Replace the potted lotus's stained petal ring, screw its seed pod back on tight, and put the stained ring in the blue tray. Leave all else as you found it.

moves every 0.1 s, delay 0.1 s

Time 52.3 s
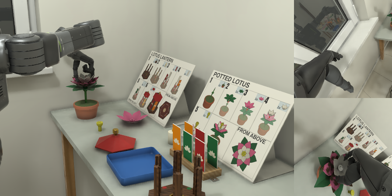C517 R428599652500600500583500555036t515512624i515582625m506544566r490541559l478541553e449539571 L301557594500600500501500400096t515512623i521394624m504394625r487393622l472396602e236541539

Rt500508500i500493500m500501500r500500499l501500500
R502499499i501493500m500501498r499501498l500500498
Ri501494500m500500497
Rt500506500i501495500m500500498
R501496499i500496500
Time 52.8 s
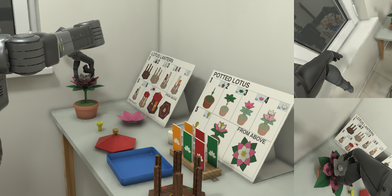C517 R428600652500600500583500555036t515512625i515581626m506544566r490542559l478541553e449539571 L301557594500600500501500400096t515512623i521394624m504394625r487393622l472396602e236541539

R501489499t500506499l501500500
R501482499t500508499i500494499
R501477499i500493499
R500474494t500506500i500494500r500500499l500501499
R499469483t500504500i500496500
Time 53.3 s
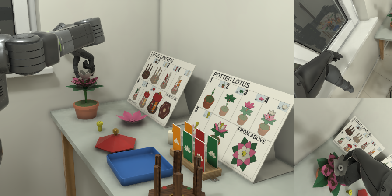C517 R428594652500600500583500555035t515513624i515581625m506544565r490542558l478541553e450536571 L301557594500600500501500400096t515512623i521394624m504394625r487393622l472396602e236541539

R498470469t500503500i500497500m500500501r500500501l500500501
R497479455t500502500i500498500m500499502r500499502l501499502
R497495447m500499503r500499503l501499503
R497513448t501504500i501496500
R497528453t501506500i501494500
